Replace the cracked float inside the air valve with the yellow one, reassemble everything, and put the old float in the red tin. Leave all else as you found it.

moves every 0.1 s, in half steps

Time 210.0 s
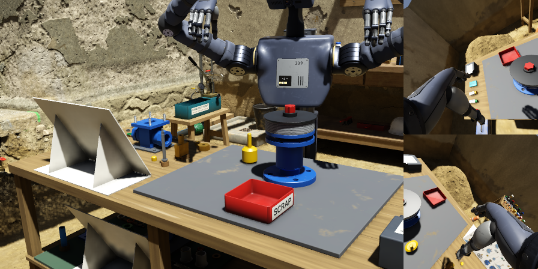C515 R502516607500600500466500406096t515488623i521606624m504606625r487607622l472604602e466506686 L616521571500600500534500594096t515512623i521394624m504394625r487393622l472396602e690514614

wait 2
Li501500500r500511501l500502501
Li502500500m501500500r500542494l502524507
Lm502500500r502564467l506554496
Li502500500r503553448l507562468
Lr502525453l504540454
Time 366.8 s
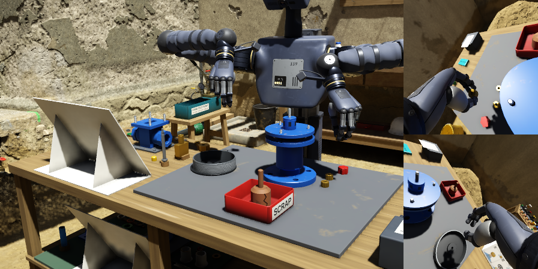C515 R511567600498600499481498402015t516532623i524563625m506563624r490540565l478539559e463524686 L594586565499600500468500595015t515469624i524440625m506438625r490457556l478459551e667529590

R402500547501514499500t499496501 L435424529501436499500e375410486
R402500547501514499500i500501500 L423440537501438499500e365404502
R401500548500514500500 L424460535499444499500e373414517
R402500550500514500500 L437480529499452499500e392434524
R405498547500512500500 L461492519500466500500e428460521
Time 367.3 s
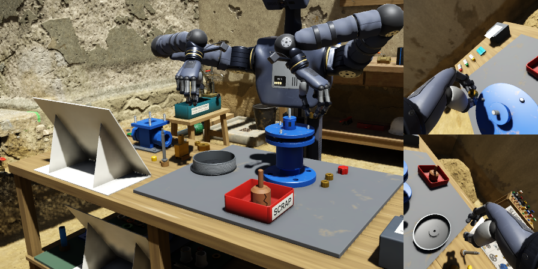C515 R484568613500600499468499405022t515529624i524565625m506565625r490540566l478539560e455529709 L575573573500600500424500565015t515469624i524440625m506438625r490457556l478459551e634507591

R407498546501512499500 L484496506501484501500e470484511
R418498541503510500500
R436498530501510501500
R459500520500508500500 Lt502485495m500509496
R481500509
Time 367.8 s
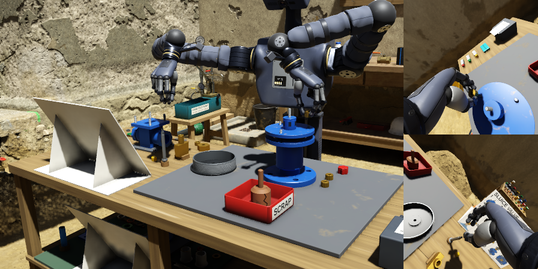C515 R464567623500600500460500409022t515529624i524565625m506565625r490540566l478539560e454534723 L573572574500600500419500559015t515469624i524440625m506438625r490457556l478459551e630505593

R496500501
hold
hold
hold
hold
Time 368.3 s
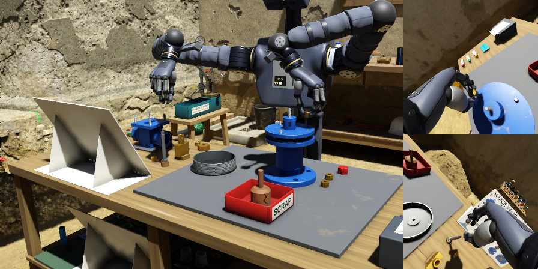C515 R464567623500600500459500409022t515529624i524565625m506565625r490540566l478539560e454534723 L573572574500600500419500559015t516469624i524440625m506438625r490457556l478459551e630505593

hold
L501510499499500499500
L504520496e494494503
L503526497e491488508
L500526500e491496502
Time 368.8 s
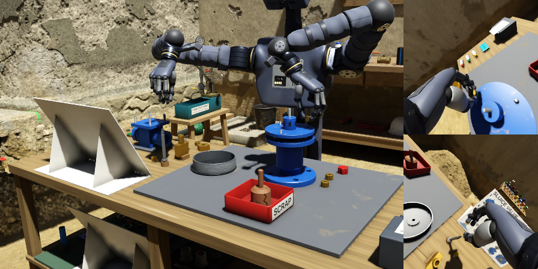C515 R464567623500600500459500409022t515529624i524565625m506565625r490540566l478539560e454534723 L574576573500600500419501559015t516469624i524440625m506438625r490457556l478459551e629504593

L500526500e495506497
L503522500
L501514501
L500504500
hold
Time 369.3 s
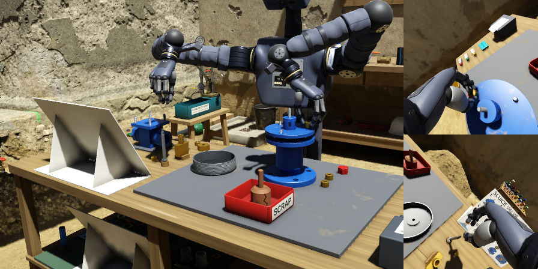C515 R464567623500600500459500409022t515529624i524565625m506565625r490540566l478539560e454534723 L574580573500600500419501559015t516469624i524440625m506438624r490457556l478459551e628505593

hold
L500502500500544500500
L501502499500590500500
L503502500500608500500e588500502
L501502499500602500500t500488497i499506499m500506498
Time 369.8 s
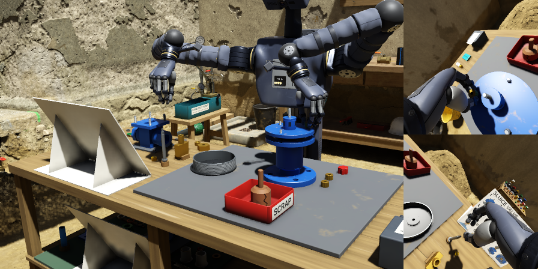C515 R464567623500600499459500409022t515529624i524565625m506565625r490540566l478539560e454534723 L574580573500600500460500592015t517469624i524440625m506439624r490457556l478459551e640505593

L500502500500564500500t499496499i499502499m500502499
L500500500500524500500t499500500i500499500m500499500
Lt499502500i500498500m500497500
Lt499503500i500497500m500496500
Lt499504500i500496500m500495500
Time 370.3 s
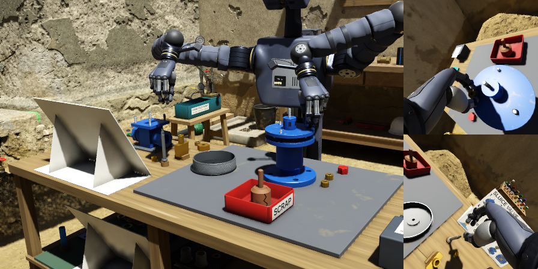C515 R464567623500600500459500409022t515529624i524565625m506565625r490540566l478539560e454534723 L574580573500600500488500599020t516472624i524438625m506436624r490457556l478459551e647507593

Lt499508500i500490500m500491500r500502504l500500503
Lr500501504l500501503
Li500493500r500502507l501502506
L500500500m500498501l500501503
Lr500500504
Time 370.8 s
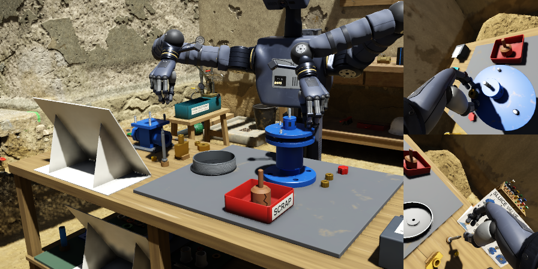C515 R464567623500600500459500409022t515529624i524565625m506565625r490540566l478539560e454534723 L574580573500600500488500599037t515479624i524427625m506427625r490459562l479460556e648507593

Lr500500502l500500502
Lr500500502
hold
Lr500500502l500500502
L504500502r500501501
L521502508
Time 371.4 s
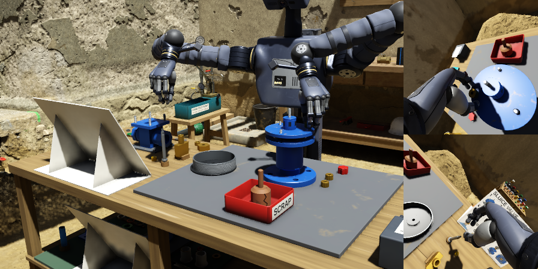C515 R464567623500600500459500409022t515529624i524565625m506565625r490540566l478539560e454534723 L575580574500600500488500599038t515480624i524427625m506427625r490460566l478460559e648507593

L537502515l501501501
L533500524
L512500532e504490507
L477500523e472486501
L451500509e448488496
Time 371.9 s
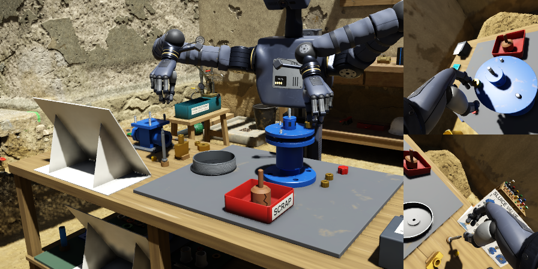C515 R464567623500600500459500409022t515529624i524565625m506565625r490540566l478539560e454534723 L578581579501600499487501599040t515480624i522424625m506427625r490460566l479461560e651506594

L439500501
L436500501i501507500
R493502504 L460500488i501511499
L493500474i500504499m501510498
L544500480i500501500m501509498
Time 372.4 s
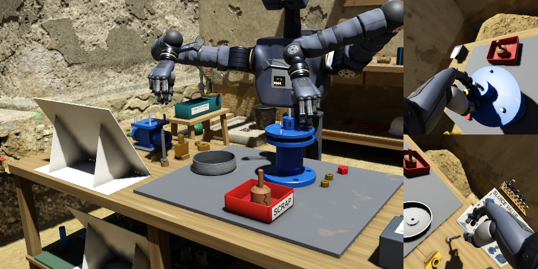C515 R463568624500600499459500409022t515529624i524565625m506565625r490540566l478539560e454534723 L570581575501600500488500599037t515480624i524429625m506427625r490460566l479461560e642506593

L577500499i500498500m500502499
R507498496 L560500519m500499500e555500513
L521500529i500499500e514490509
L476500524
L449500508
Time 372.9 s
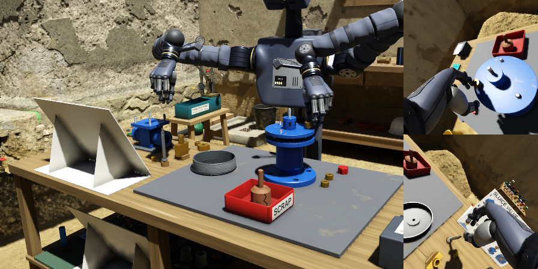C515 R464567623500600499459500409022t515529624i524565625m506565625r490540566l478539560e454534723 L578581579501600499487501599040t515480624i522422625m506427625r490460566l479461560e651506594

L439500501
L441500499i501509499
L462500488i501511499
L493500474i500504500m501510499
L542500481i501500501m501509499e549506504
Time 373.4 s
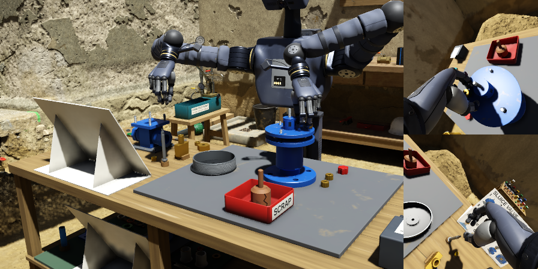C515 R463568623500600499459500409022t515529624i524565625m506565625r490540566l478539560e454534723 L570581575501600500488500599037t515480624i524429625m506427625r490460566l479461560e642506592

L574500498m500503500e574504511
L560500519m500499500e555502510
L522500531
L477500523
L449500508
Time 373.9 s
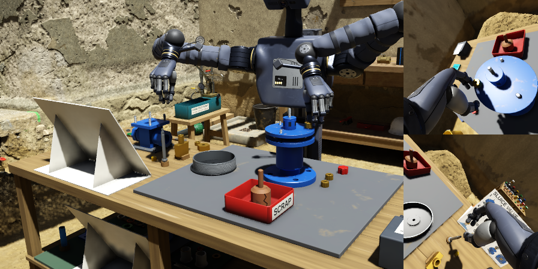C515 R464567623500600499459500409022t515529624i524565625m506565625r490540566l478539560e454534723 L578581579501600499487501599040t516480624i522423626m506427625r490460566l479461560e651506594

L438500502
L439502501i501509499
L462500488i500511498
L494500473i500503499m502510499e510504499
L541500480m501509498e551504506
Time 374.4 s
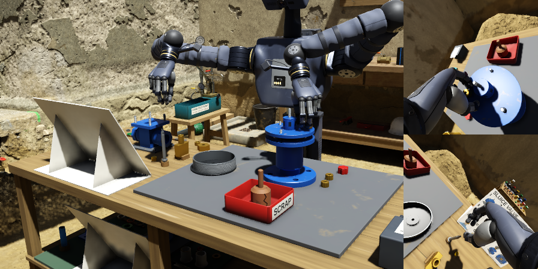C515 R463568623500600500459500409022t515529624i524565625m506565625r490540566l478539560e454534723 L570581575501600500488500599037t515480624i524429625m506426625r490460566l479461560e642506593

L574500498i500498500m500503499e576508510
L560500519m499500500e556504509
L522500531m500498501
L477500523i500499501
L449500508m500499500
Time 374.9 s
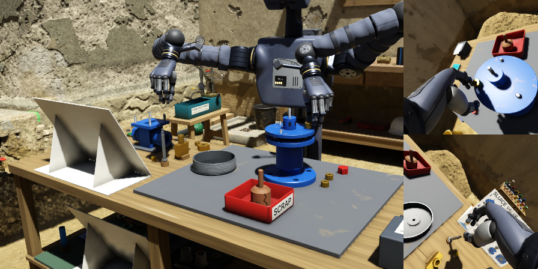C515 R464567623500600499459500409022t515529624i524565625m506565625r490540566l478539560e454534723 L578581579501600499487501599040t516480624i522423626m507427625r490460566l479461560e651506594

L438500502
L439502501i501509499
L464500487i500511499
L496500474i500504499m502510498e510504499
L542498481i501500500m501509498e551504506
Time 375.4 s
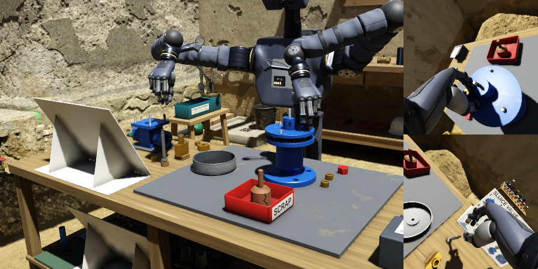C515 R463568623500600500459500409022t515529624i524565625m506565625r490540566l478539560e454534723 L570581575501600500488500599037t515480624i524429625m506427625r490460566l479461560e642506593

L574500498i500498500m500503500e574506511
L560502519m500500501
R503498500 L521500529m500498501
L477498523
L449500508
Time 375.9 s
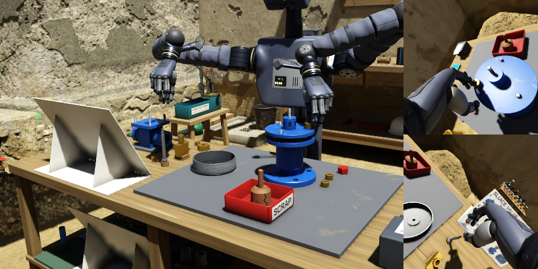C515 R464567623500600500459500409022t515529624i524565625m506565625r490540566l478539560e454534723 L578581579501600499487501599040t516480624i522423626m507427625r490460566l479461560e651506594

L438500502
L439500501i501509500
L462500488i500511499
L496502474i500504499m501510498e509504498
L542500481i501500500m500509498
